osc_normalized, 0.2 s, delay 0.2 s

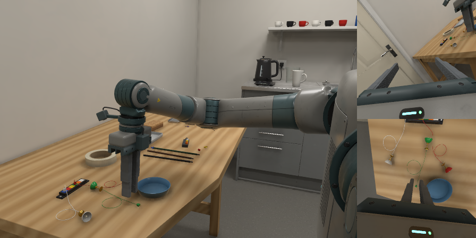R 575 -51 41, 2 7 -100, 3 -100 -7, 20. L 566 346 116, 87 -48 -7, -46 -77 -43, 128. Camera 173 477 409, 43 -87 -25, -90 -44 1

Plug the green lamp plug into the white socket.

[-0.005, 0.000, -0.013, -0.005, 0.007, -0.028, 0.70, 0.000, 0.000, 0.000, 0.000, 0.000, 0.000, -1.00]
